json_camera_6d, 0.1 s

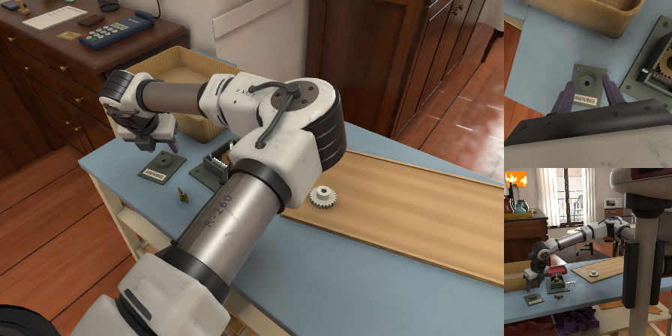R -212 -49 806, 7 36 93, 100 3 -8, 50. Base. Camera 576, -5 -72 -70
{"arm": {"position": [-0.212, -0.049, 0.806], "rotation": [0.059, -0.931, 0.361, 0.996, 0.031, -0.083], "gripper": 0.050}, "base": [0.000, 0.000, 0.000]}

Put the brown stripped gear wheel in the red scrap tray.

{"arm": {"position": [-0.181, -0.073, 0.779], "rotation": [0.070, -0.932, 0.355, 0.995, 0.039, -0.094], "gripper": 0.050}, "base": [0.000, 0.000, 0.000]}
